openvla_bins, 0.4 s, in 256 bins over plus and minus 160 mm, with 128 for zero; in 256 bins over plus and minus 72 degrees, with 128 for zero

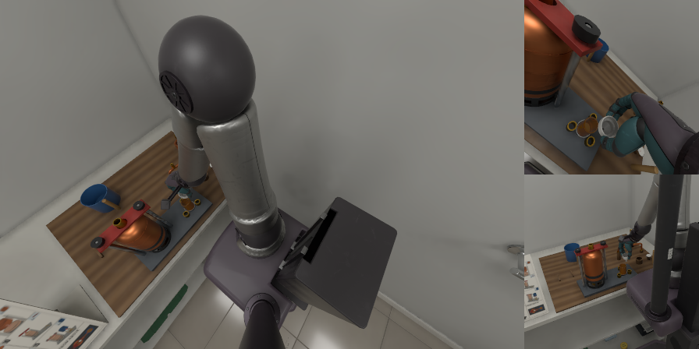R -302 69 700, 0 51 86, -89 -39 23, 34, tips 15 21 124, 23 70 125, 6 70 125, -10 43 56, -22 41 51. Base. Camera 1547, 0 -51 -86

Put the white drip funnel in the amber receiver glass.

124 134 134 128 128 128 52 128 128 128 128 128 128 128 128 128 128 128 128 128 128 128 128 128 128
